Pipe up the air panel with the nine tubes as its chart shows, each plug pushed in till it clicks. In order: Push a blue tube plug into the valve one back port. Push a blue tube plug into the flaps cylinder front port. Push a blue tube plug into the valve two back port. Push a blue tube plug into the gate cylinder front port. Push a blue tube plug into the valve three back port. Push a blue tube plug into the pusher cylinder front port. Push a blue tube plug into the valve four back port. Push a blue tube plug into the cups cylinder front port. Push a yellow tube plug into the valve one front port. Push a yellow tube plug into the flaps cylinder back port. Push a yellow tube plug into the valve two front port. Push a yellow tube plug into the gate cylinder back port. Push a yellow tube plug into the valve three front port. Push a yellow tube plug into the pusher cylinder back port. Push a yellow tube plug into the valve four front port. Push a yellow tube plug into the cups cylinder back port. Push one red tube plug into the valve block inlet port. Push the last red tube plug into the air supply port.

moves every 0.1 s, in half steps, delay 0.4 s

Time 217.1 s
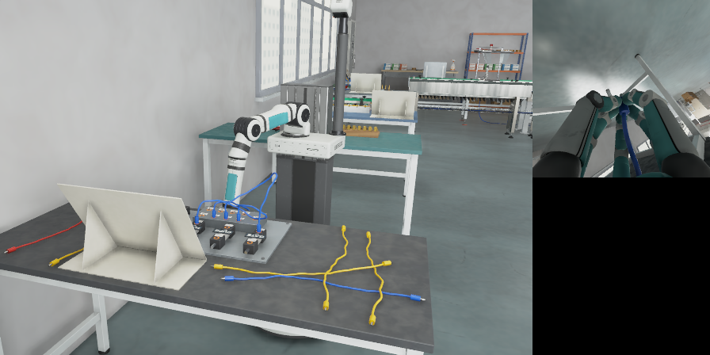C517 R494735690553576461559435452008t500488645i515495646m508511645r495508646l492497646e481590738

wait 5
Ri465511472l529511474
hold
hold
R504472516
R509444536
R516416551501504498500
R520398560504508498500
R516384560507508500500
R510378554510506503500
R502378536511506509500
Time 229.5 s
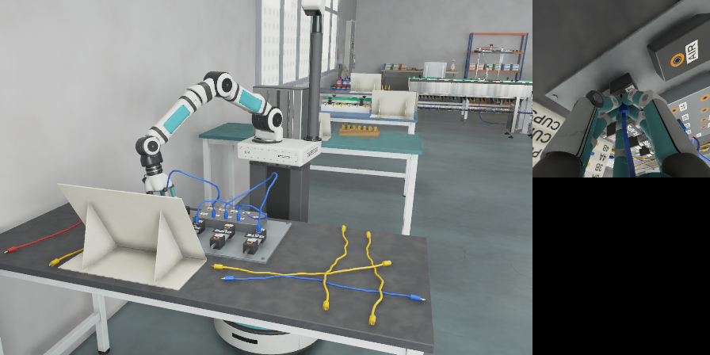C517 R407651639521597493595478478008t500488645i515495646m508511645r495508646l492497646e452540711

R505488499
R506494497
R504498498
R503502499
R502504501
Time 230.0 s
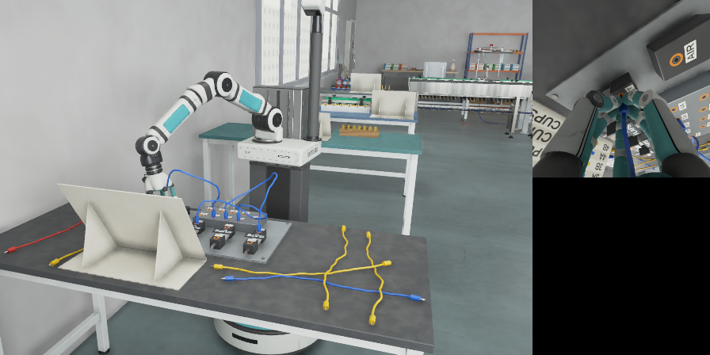C517 R408650639521597493595478478008t500488645i515495646m508511645r495508646l492497646e453539711

R501504503
R501506503
R501506503
hold
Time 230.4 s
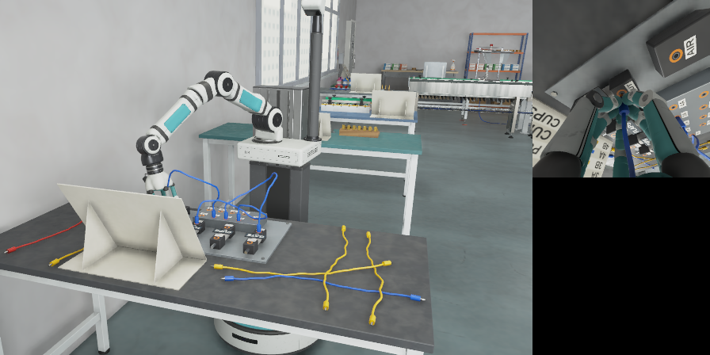C517 R408650638521597493595478478008t500488645i515495646m508511645r495508646l492497646e453539711

hold
R501494503
R501488503
R501488505
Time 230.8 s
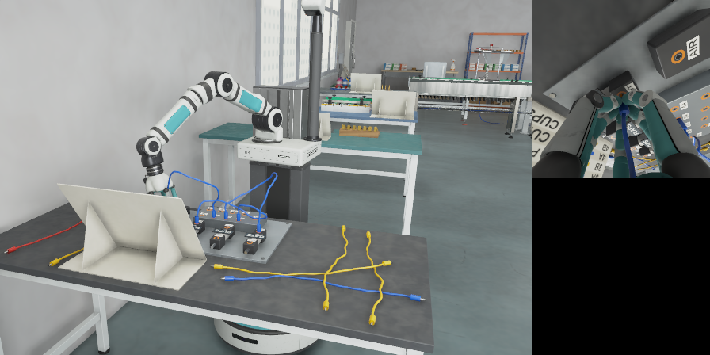C517 R408651638521597493595478478008t500488645i515495646m508511645r495508646l492497646e453540710

R503494511
hold
R500500504
R501504503
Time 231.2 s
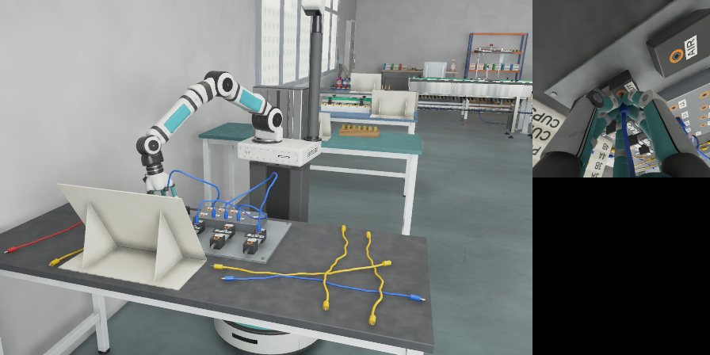C517 R408649638521597493595478478008t500488645i515495646m508511645r495508646l492497646e453538711

R501506503
R502506501
R500506500
hold
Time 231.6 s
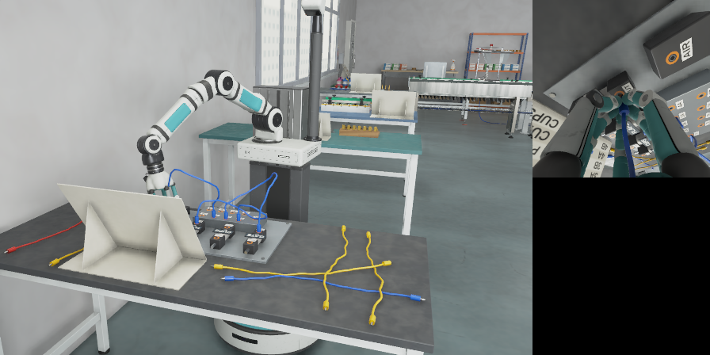C517 R409650639521597493595478478008t500488645i515495646m508511645r495508646l492497646e453538711

R501504503
hold
hold
R501494503
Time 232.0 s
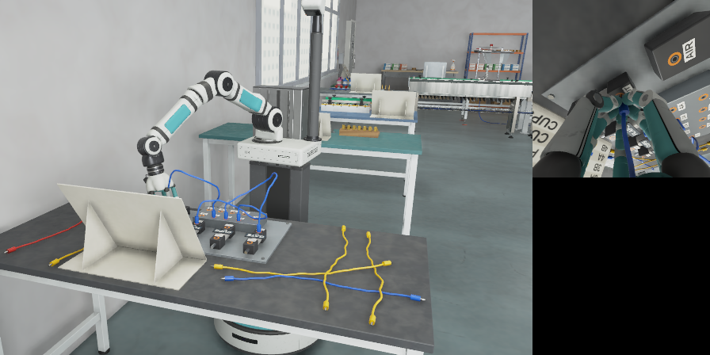C517 R409651639521597493595478478008t500488645i515495646m508511645r495508646l492497646e453539711

R499488502
R497488498
R494494494
hold
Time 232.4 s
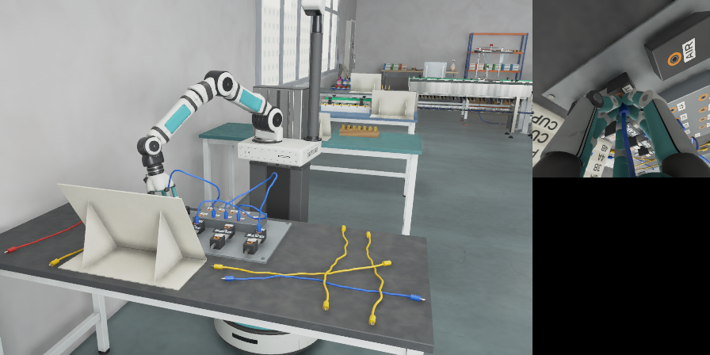C517 R409650639521597493595478478008t500488645i515495646m508511645r495508646l492497646e453538711

R498500499
R499502502
R501506503
R501506503
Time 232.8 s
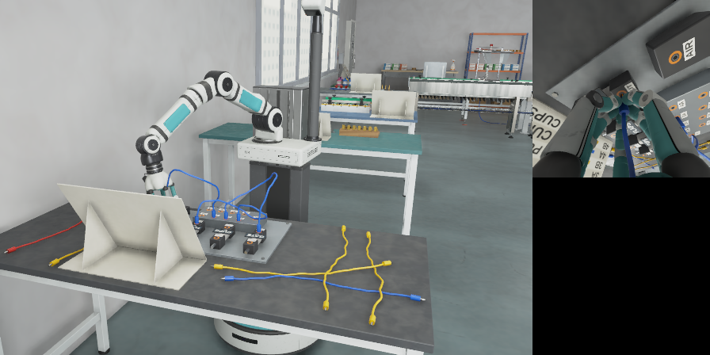C517 R408649638521597493595478478008t500488645i515495646m508511645r495508646l492497646e453539711

R502506501
hold
hold
hold
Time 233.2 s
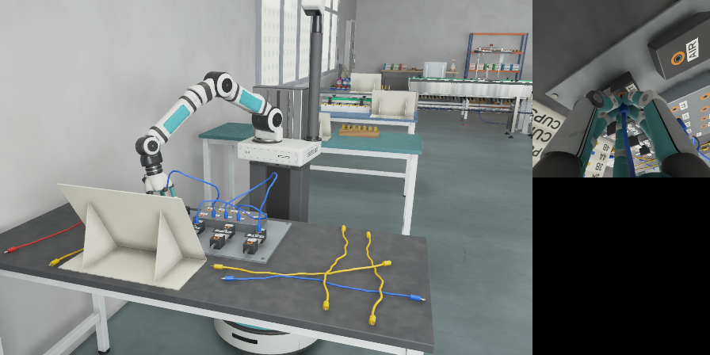C517 R408651638521597493595478478008t500488645i515495646m508511645r495508646l492497646e452540711

R501496503
R501488503
R503488506
R503492511
R501498510
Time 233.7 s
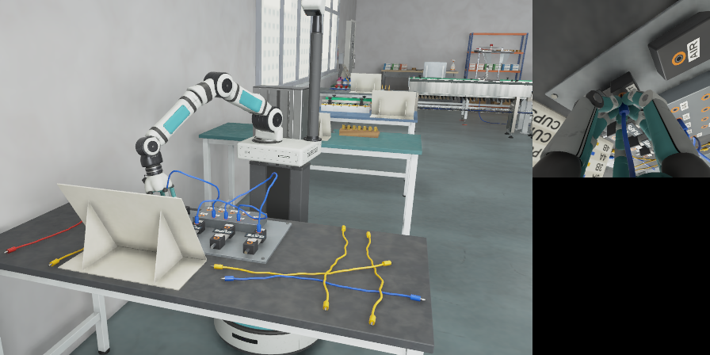C517 R408651638521597493595478478008t500488645i515495646m508511645r495508646l492497646e452540711

R500502504
R502504501
R502504501
R501506503
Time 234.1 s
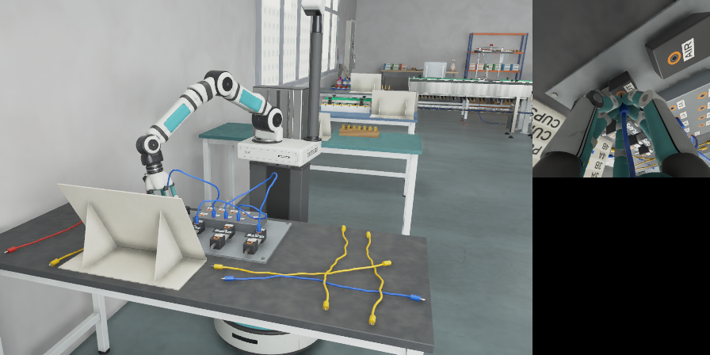C517 R408649639521597493595478478008t500488645i515495646m508511645r495508646l492497646e453538712

R501506503
hold
hold
hold
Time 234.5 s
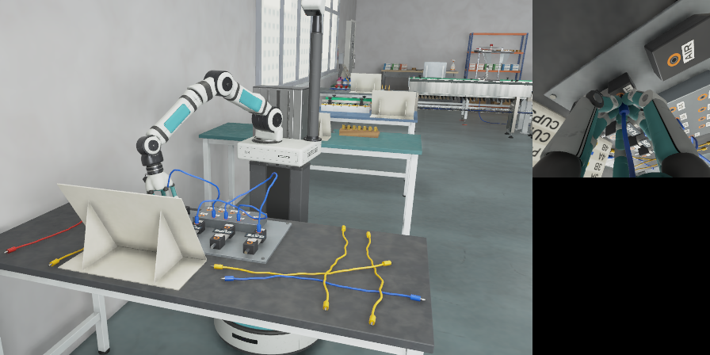C517 R408650639521597493595478478008t500488645i515495646m508511645r495508646l492497646e453539711

R501494503
R501482503
R500468500
R501464498
R503476499
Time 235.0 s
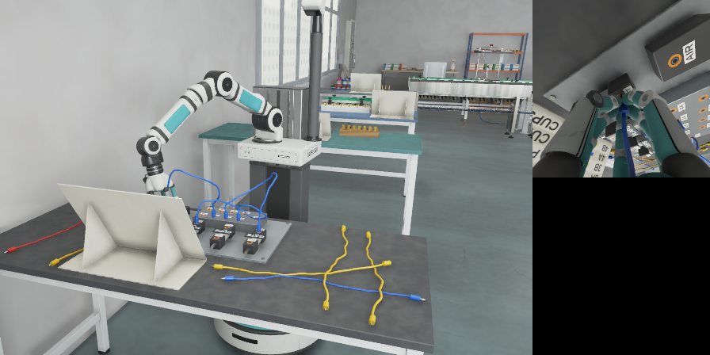C517 R408651639521597493595478478008t500488645i515495646m508511645r495508646l492497646e452539711

hold
hold
hold
hold
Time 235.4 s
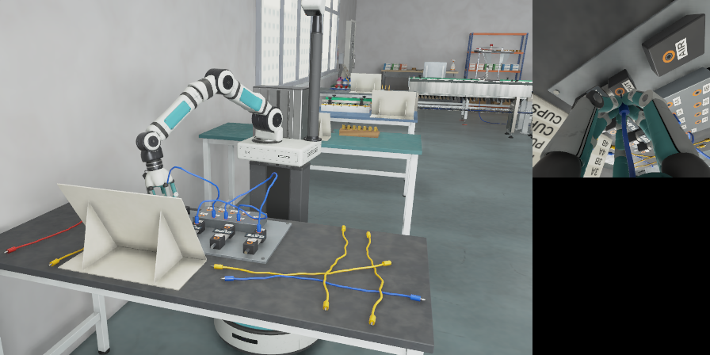C517 R408645639521597493595478478008t500488645i515495646m508511645r495508646l492497646e454536712

hold
R502514497498500499500
R505528496
R504530498498500499500
R503522499
